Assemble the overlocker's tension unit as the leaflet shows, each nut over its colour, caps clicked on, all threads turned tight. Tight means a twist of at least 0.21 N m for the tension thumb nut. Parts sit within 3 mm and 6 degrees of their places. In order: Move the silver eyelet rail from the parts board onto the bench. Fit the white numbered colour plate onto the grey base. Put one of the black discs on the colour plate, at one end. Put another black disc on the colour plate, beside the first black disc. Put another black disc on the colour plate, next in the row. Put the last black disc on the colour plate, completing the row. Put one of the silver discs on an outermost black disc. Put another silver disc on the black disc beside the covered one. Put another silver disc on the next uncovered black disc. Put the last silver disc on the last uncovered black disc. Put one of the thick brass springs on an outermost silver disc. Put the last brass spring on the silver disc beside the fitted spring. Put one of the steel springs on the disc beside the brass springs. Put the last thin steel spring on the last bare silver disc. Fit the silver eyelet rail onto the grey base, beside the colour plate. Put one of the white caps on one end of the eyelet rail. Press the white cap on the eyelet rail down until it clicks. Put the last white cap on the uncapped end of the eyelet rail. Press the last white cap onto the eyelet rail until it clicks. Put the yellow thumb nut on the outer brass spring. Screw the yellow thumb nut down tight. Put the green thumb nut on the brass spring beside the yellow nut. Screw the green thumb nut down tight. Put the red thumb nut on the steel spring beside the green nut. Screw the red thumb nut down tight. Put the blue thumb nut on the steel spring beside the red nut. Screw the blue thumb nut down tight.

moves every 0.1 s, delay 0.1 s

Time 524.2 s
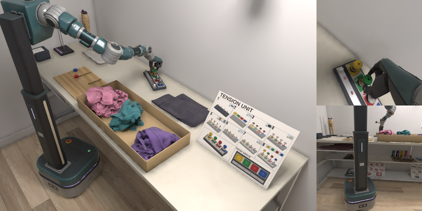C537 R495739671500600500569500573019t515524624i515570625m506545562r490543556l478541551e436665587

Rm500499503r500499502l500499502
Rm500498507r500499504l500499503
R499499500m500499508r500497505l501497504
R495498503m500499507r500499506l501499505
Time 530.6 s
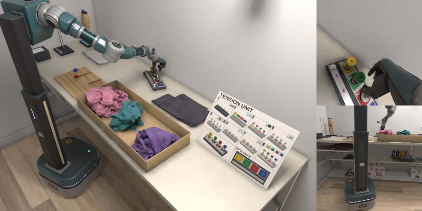C537 R501739671499600500568500573018t514523624i515569625m506543574r490540566l478539559e438663590

R478498521
R476499514t508505500
R472499497t511510500
R482499480t506509500
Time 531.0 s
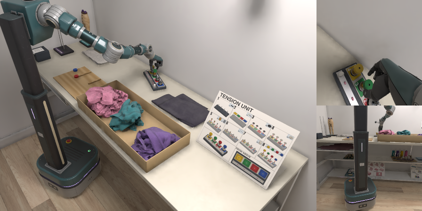C537 R493738677500600500568500573021t514521624i515570625m506543574r490540566l478539559e436665588

R501499477t500502500
R515498480t498499500
R520500477
R521500483i499493499
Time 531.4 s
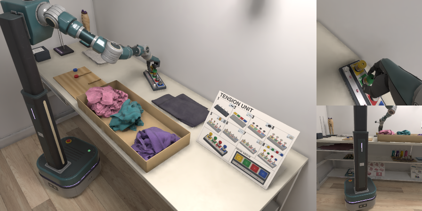C537 R493738670500600501568500574021t516525624i516577626m506543574r490540566l478539559e437661583

R523500503i500490499
R514499521i500496500
R495499524i500499500
R482499520i500501500e499503508
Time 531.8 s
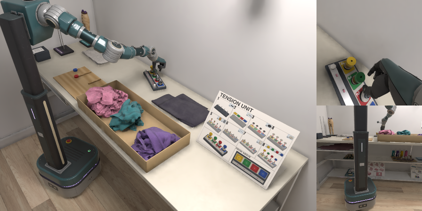C537 R501739671499600500568500573018t515523624i515569625m506543574r490540566l478539559e437664590

R478498521
R480498517t509505500
R483499504t511510500
R489499492t507511499
